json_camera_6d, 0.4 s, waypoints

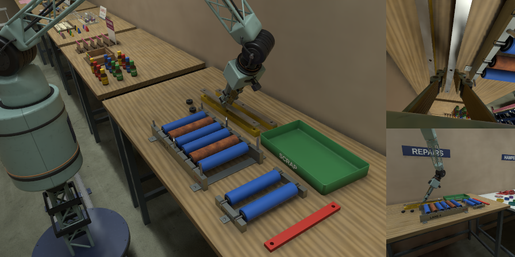R 141 -116 1351, -21 44 87, -86 34 -37, 23. Base. Camera 715, -10 -84 -54
{"arm": {"position": [0.141, -0.116, 1.351], "rotation": [0.459, 0.833, -0.309, -0.864, 0.338, -0.373], "gripper": 0.023}, "base": [0.000, 0.000, 0.000]}

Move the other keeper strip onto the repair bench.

{"arm": {"position": [0.141, -0.111, 1.353], "rotation": [0.460, 0.829, -0.318, -0.865, 0.337, -0.373], "gripper": 0.000}, "base": [0.000, 0.000, 0.000]}
